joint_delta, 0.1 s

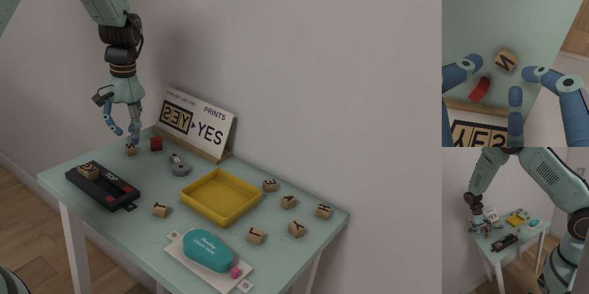R joints -17 35 97 -4 41 -46, 486 150 59, 0 -1 -100, 41 91 -1, 40, tips 0 -49 147, 15 8 147, -15 9 147. Torso joints 272. Base. Camera -147 -479 550, 75 42 -52, 53 -85 7

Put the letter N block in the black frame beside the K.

R502504500505492550499t500500500i500500500m500500500
